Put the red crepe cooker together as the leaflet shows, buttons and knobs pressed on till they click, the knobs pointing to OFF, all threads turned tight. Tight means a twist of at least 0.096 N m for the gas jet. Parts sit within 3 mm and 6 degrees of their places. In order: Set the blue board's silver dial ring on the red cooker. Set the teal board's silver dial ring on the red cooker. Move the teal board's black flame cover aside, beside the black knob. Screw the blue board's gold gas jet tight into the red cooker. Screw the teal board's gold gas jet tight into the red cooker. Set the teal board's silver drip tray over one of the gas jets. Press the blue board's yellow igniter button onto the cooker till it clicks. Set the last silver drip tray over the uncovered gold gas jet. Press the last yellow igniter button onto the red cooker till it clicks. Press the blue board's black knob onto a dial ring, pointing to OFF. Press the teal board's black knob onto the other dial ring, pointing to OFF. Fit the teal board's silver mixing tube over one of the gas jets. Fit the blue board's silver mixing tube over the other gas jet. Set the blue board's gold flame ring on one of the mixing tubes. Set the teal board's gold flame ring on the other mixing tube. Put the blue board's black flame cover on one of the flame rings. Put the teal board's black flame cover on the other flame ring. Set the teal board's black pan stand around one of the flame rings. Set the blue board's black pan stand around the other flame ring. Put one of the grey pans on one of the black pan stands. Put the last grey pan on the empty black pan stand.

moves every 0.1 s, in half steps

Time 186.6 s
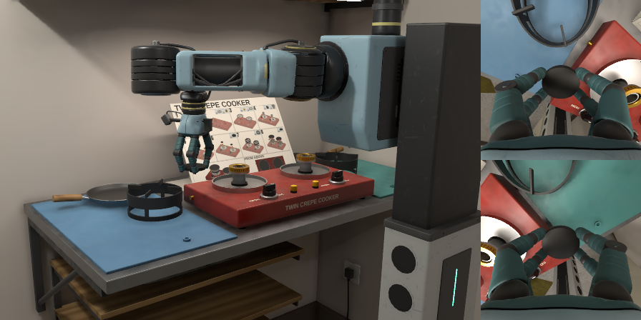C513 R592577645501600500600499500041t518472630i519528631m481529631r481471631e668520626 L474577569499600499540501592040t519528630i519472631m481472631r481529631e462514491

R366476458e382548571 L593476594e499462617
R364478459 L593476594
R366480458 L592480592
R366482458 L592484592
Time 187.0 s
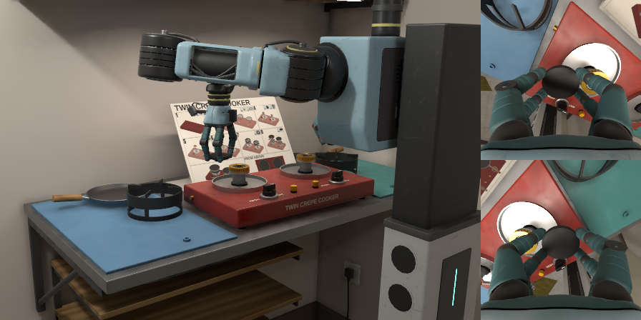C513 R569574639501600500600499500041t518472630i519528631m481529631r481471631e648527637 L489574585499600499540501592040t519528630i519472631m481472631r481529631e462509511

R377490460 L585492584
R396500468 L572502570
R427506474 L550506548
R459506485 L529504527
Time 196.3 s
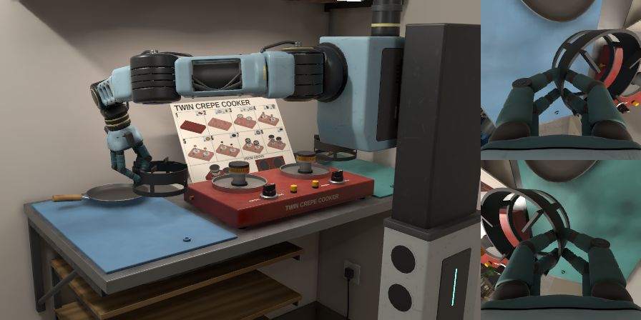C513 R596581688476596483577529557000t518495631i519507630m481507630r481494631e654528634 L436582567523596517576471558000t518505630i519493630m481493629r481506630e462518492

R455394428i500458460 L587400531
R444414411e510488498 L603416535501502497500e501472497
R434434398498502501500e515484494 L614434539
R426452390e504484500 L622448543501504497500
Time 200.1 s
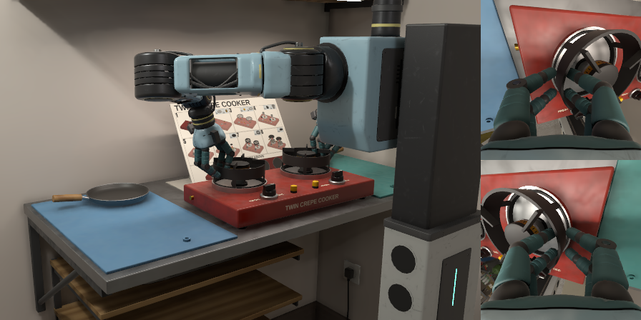C513 R566586643475595482576531557016t518484631i519517630m481516631r481485631e654530634 L487586587525595517578470555015t518516631i519484631m481484630r481515631e461517503

Rm500501500r500498500
Lt500499500
Rt500501500
hold
L499498498
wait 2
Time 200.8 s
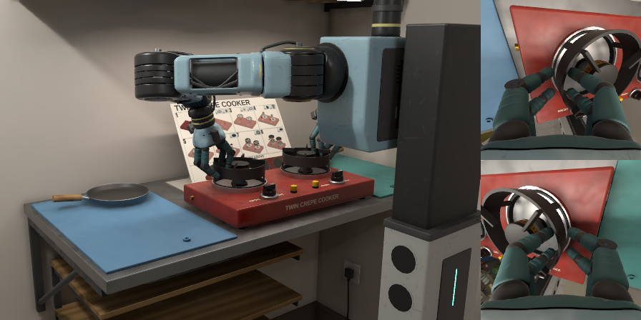C513 R566586644475595482576531557018t519483631i519517631m481517631r481483631e654530634 L486586587525595517578470555018t519517631i519483631m481483631r481518631e461517503

hold
R501474497 L501474497
R502448499t500494500i500506500m500506500r500494500 L497448497501500502500t500506500i500494500m500494500r500506500
R505432513504506498500 L483430496504506505500
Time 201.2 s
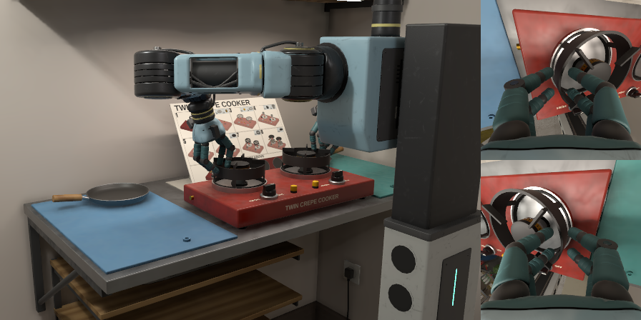C513 R566581644475595482576531557023t519480631i519519631m481520631r481480631e654529634 L486581587524595517578470555023t519520631i519481631m481480631r481520631e461516502

R513432531506514500500 L463432494506514510500r500505500
R523446560510530498500 L433446491513526521500
R533464586513544499500 L406466487519540531500
R541480609517558499500 L382482486521550541500e503490464
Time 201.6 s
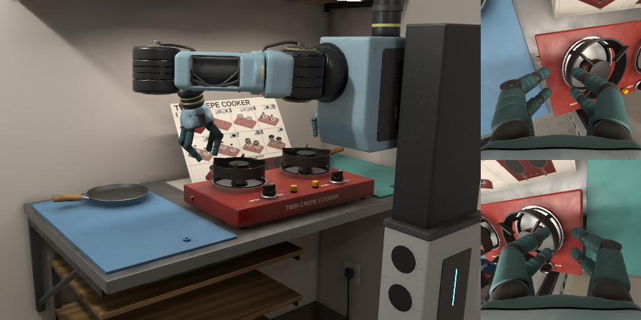C513 R570573655473596492585528544030t519477631i519523631m481523631r481477631e656526633 L475573586516596522589476540030t519523631i519477631m481477631r481523631e462514498

R545492620519564503500 L370494485523558549500
R548498625520568507500 L363500483520562554500
R548502627522570510500 L361504484519564557500
R548506627521570515500 L359506483514562559500
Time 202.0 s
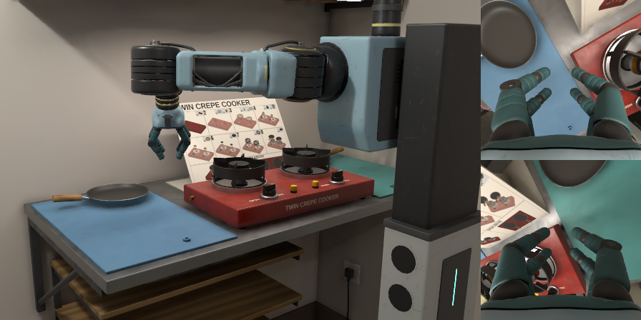C513 R577573676470595512595529512030t519477631i519523631m481523631r481477631e660524631 L452572584497595531600502505030t519523631i519477631m481477631r481523631e462513491

R548508627522570517500 L359510483511562563500
R550514626522568521500 L359516483507560564500
R548520627521566524500 L360522482505560565500
R547532623520566528500 L363532483502558566500
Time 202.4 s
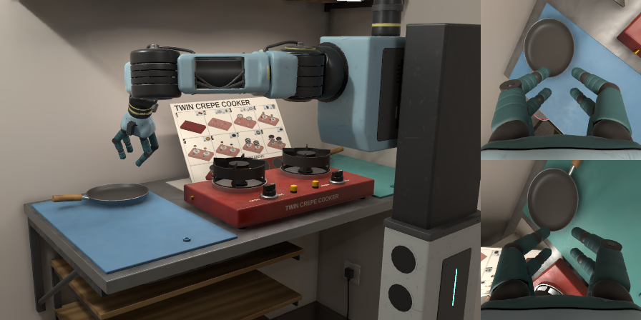C513 R585575698468588534589540480030t519477631i519523631m481523631r481477631e662524630 L428575582476589540589536472030t519523631i519477631m481477631r481523631e463515487

R546542622520564533500 L368542483498556568500
R546554615520562537500 L372556484494554570500e498514510
R544564612519560540500 L379568485492552568500
R540576601518552538500e472536510 L391574487489546563500
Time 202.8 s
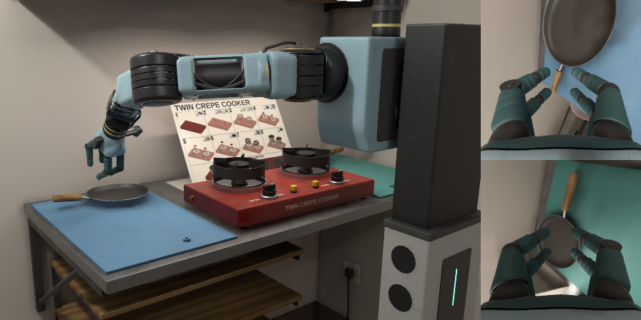C513 R591584718466577554567560456030t519477631i519523631m481523631r481477631e660528630 L407584580458578547557563448030t519523631i519477631m481477631r481523631e463518487

R535580589516544534500 L406578487490538554500
R527576571512530523500 L422574489493526540500
R522566554508518514500 L440566490497514525500
R514544533 L463544494
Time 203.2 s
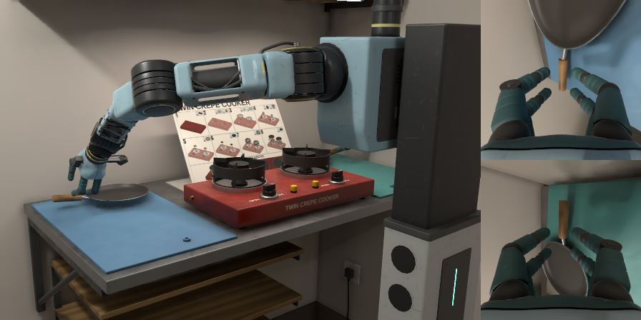C513 R596595730466570563551570450030t519477631i519523631m481523631r481477631e654534632 L394595578449570550535570438030t519523631i519477631m481477631r481523631e462522493

R508524514503504503500
L495508498501500502500
R501502497
hold
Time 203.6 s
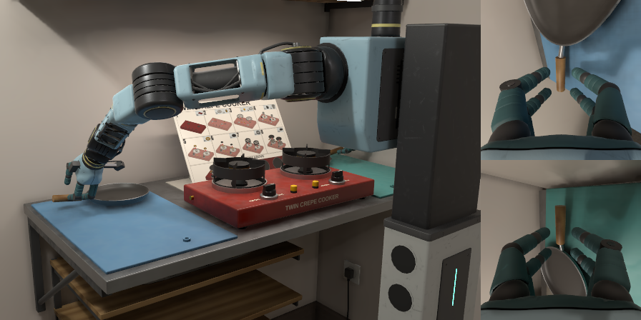C513 R597597731466569564549571450030t519477631i519523631m481523631r481477631e653536633 L392597578448569551534571438030t519523631i519477631m481477631r481523631e462524495

hold
hold
L501500497
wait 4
L504500498
hold
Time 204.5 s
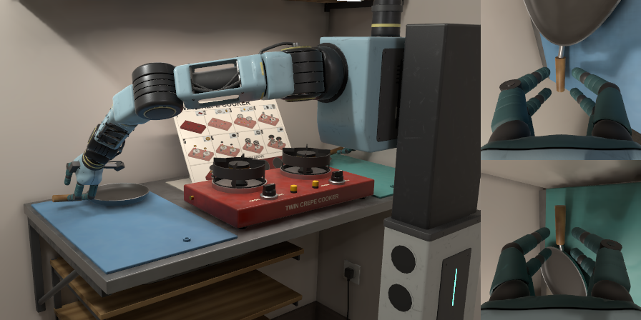C513 R596598731466569564550571450030t519477631i519523631m481523631r481477631e652536633 L392597578448569551534571438030t519523631i519477631m481477631r481523631e462524495

hold
hold
R494510511 L492512508
R488520522 L484524518
